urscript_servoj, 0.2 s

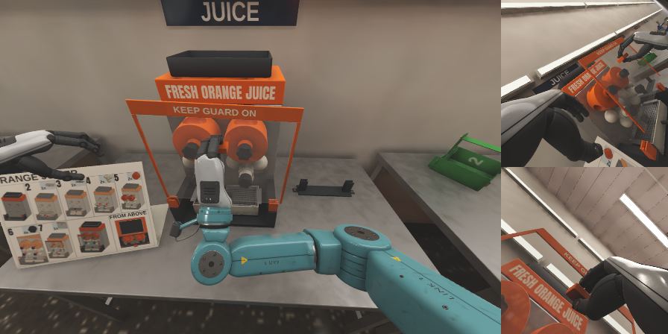R joints 64 -3 -90 100 -74 -93 79, 484 97 386, 100 2 4, -4 -1 100, 10, tips 15 32 124, 23 58 125, 6 58 125. L joints 121 103 -105 108 137 -41 -52, 462 410 343, 45 -35 -82, -65 50 -57, 54, tips 15 -13 125, 23 -81 125, 6 -81 126. Torso joints 277. Base. Head 3 39. Camera 165 5 593, 77 4 -63, 5 -100 0
servoj([1.1164, -0.0442, -1.5682, 1.7482, -1.2920, -1.6214, 1.3710]) # right
rq_move(227) # right
set_thumb([0.015, 0.032, 0.124]) # right
set_index([0.023, 0.058, 0.125]) # right
set_middle([0.006, 0.058, 0.125]) # right
servoj([2.1163, 1.8002, -1.8254, 1.8920, 2.3921, -0.7214, -0.9148]) # left
rq_move(113) # left
set_thumb([0.015, -0.013, 0.125]) # left
set_index([0.023, -0.081, 0.125]) # left
set_middle([0.006, -0.081, 0.126]) # left
set_torso([0.277])
set_base([0.000, 0.000, 0.0000])
set_head([0.0483, 0.6873])

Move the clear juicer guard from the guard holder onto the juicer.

servoj([1.1153, -0.0844, -1.5654, 1.6632, -1.2922, -1.6072, 1.4009]) # right
rq_move(255) # right
set_thumb([0.017, 0.055, 0.115]) # right
set_index([0.022, 0.048, 0.122]) # right
set_middle([0.005, 0.048, 0.121]) # right
servoj([2.1170, 1.8020, -1.8241, 1.8937, 2.3923, -0.7224, -0.9139]) # left
rq_move(112) # left
set_thumb([0.015, -0.012, 0.124]) # left
set_base([0.000, 0.000, -0.0002])
set_head([0.0463, 0.6873])
